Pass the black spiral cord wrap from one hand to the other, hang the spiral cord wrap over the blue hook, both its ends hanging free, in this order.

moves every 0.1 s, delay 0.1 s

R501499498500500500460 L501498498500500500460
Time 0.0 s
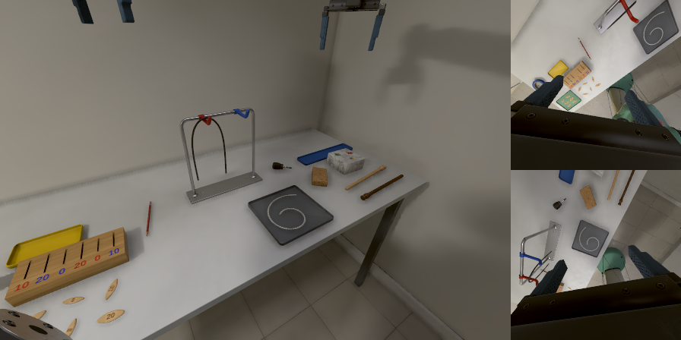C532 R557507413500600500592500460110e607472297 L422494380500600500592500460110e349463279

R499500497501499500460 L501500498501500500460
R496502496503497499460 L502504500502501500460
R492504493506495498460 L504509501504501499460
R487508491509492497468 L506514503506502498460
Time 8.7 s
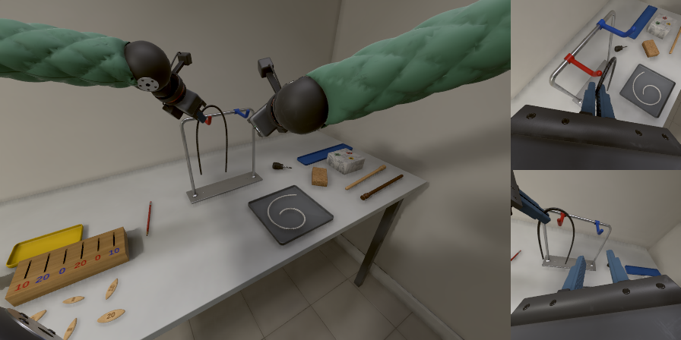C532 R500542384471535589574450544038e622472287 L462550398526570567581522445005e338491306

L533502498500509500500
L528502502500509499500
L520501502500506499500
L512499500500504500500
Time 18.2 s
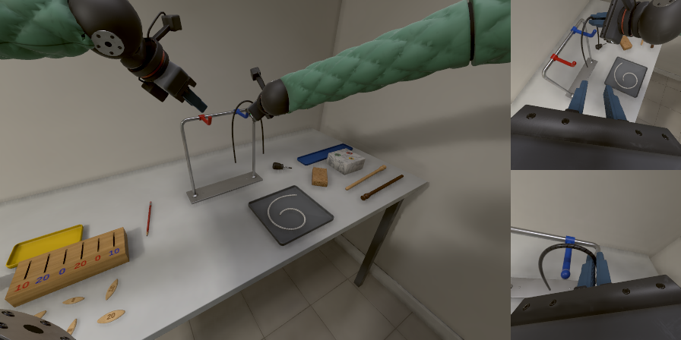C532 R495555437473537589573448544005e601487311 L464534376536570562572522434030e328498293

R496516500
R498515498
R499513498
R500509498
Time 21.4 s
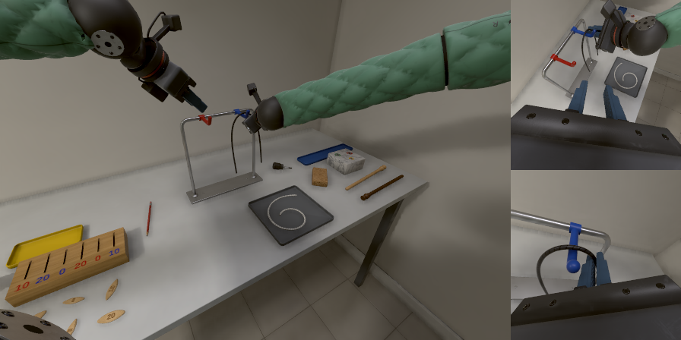C532 R494563437473537589573448544005e601494316 L464534376536570562572522434030e328498293

R501498498500500500523
hold
hold
hold
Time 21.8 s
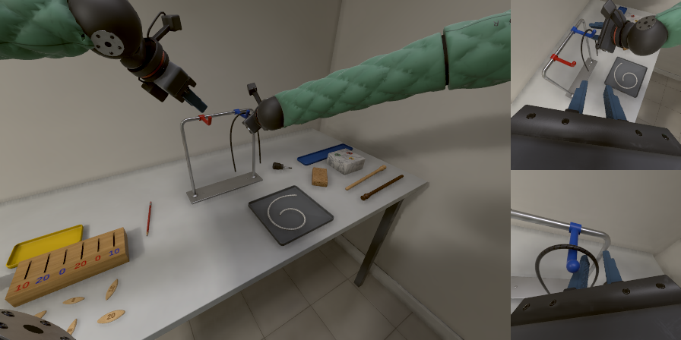C532 R494563437473537589573448544028e602494315 L464534376536570562572522434030e328498293

R501498497
R502496493
R504493487
R507490478
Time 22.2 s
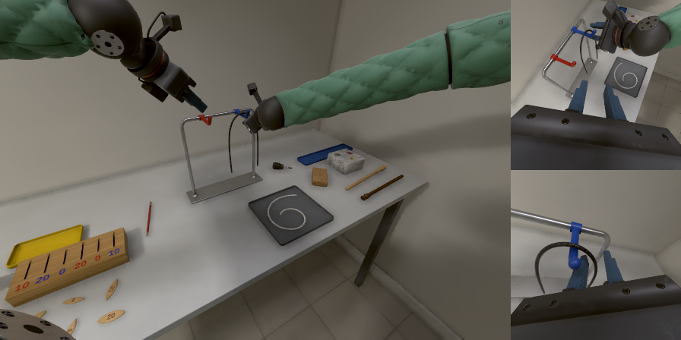C532 R495562435473537589573448544028e603493314 L464534376536570562572522434030e328498293

R511487471500500500532
R516483469
R520481470e517484480
R525479473e519484478
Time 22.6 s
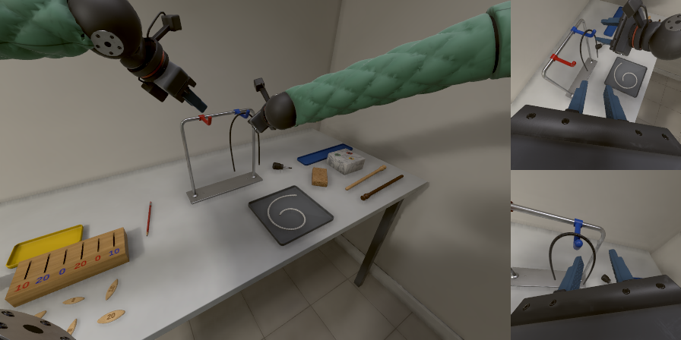C532 R501555422473537589573448544060e612486305 L464534376536570562572522434030e328498293

R525481477e519488480
R519486484e513492486
R511492490e505496493
R505495496e500499499
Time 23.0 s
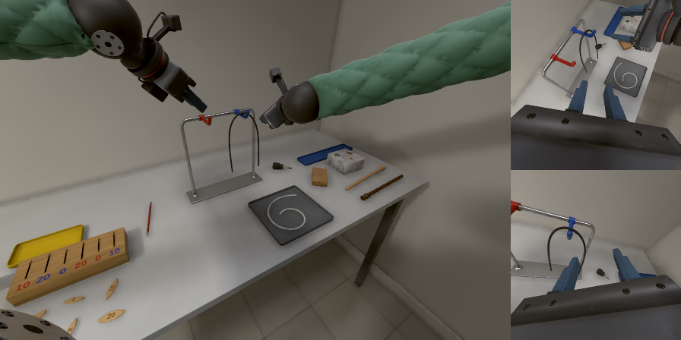C531 R509549416473537589573448544060e619481297 L464534377536570562572522434030e328499294

R501498498e498502503
Re497503504
hold
hold
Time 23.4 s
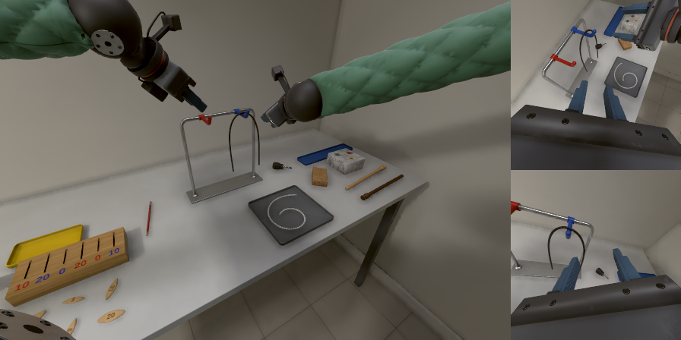C532 R510549415473537589573448544060e619480297 L464534377536570562572522434030e328498293

hold
hold
hold
hold
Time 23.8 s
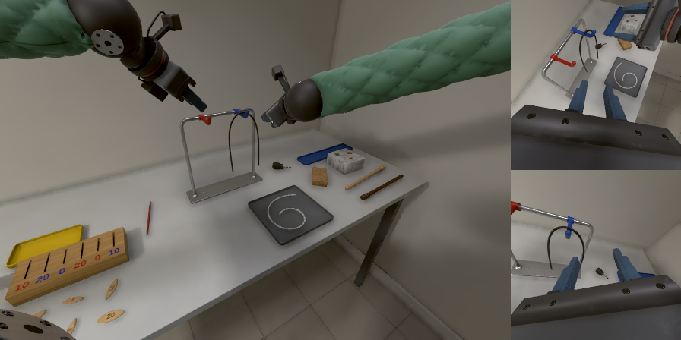C532 R510549415473537589573448544060e619480297 L464534377536570562572522434030e328498293

hold
hold
hold
hold
hold
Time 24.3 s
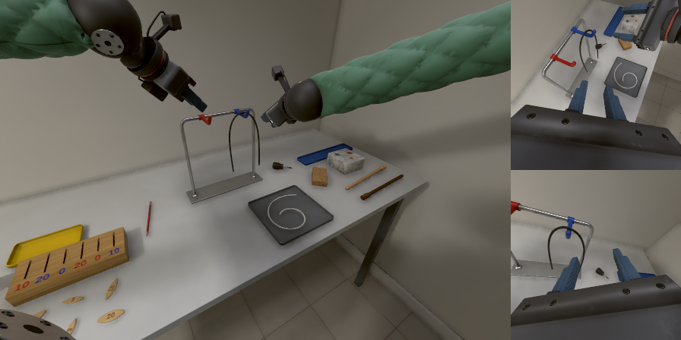C532 R510549415473537589573448544060e619480297 L464534377536570562572522434030e328498293

hold
hold
hold
hold
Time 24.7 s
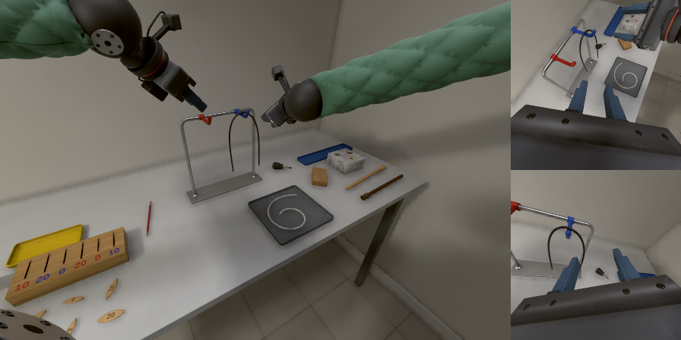C532 R510549415473537589573448544060e619480297 L464534377536570562572522434030e328498293

hold
hold
hold
hold
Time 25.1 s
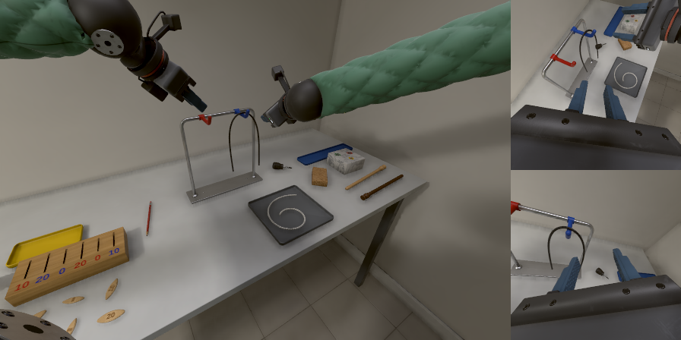C532 R510549415473537589573448544060e619480297 L464534377536570562572522434030e328498293

done
